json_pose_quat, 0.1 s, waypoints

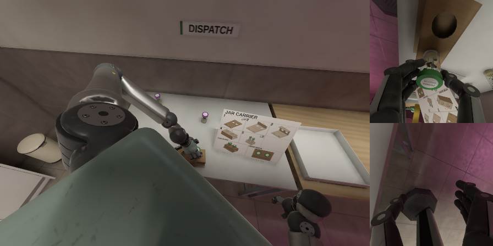R 409 -277 126, 1 -25 -97, -45 -87 22, 101, tips 0 -60 145, 23 58 147, 0 58 147, -23 58 147. L 356 211 122, 34 -26 -90, 59 81 -1, 40, tips 0 27 144, 23 -21 146, 0 -31 147, -23 -21 146. Base. Head 45 54. Camera 104 53 816, 41 41 -81, 71 -70 0
{"right": {"position": [0.409, -0.277, 0.126], "rotation": [0.124, 0.965, -0.227, 0.034], "gripper": 0.101, "thumb": [0.000, -0.060, 0.145], "index": [0.023, 0.058, 0.147], "middle": [0.000, 0.058, 0.147], "ring": [-0.023, 0.058, 0.147]}, "left": {"position": [0.356, 0.211, 0.122], "rotation": [0.208, 0.300, 0.928, -0.074], "gripper": 0.040, "thumb": [0.000, 0.027, 0.144], "index": [0.023, -0.021, 0.146], "middle": [0.000, -0.031, 0.147], "ring": [-0.023, -0.021, 0.146]}, "base": [0.000, 0.000, 0.000], "head": [0.791, 0.951]}

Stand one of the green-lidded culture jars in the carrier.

{"right": {"position": [0.409, -0.278, 0.125], "rotation": [0.123, 0.965, -0.227, 0.034], "middle": [0.000, 0.057, 0.147], "ring": [-0.023, 0.056, 0.148]}, "left": {"position": [0.358, 0.209, 0.119], "rotation": [0.196, 0.302, 0.930, -0.073], "gripper": 0.025, "thumb": [0.000, 0.014, 0.140], "index": [0.023, -0.018, 0.145], "middle": [0.000, -0.014, 0.143], "ring": [-0.023, -0.019, 0.145]}}
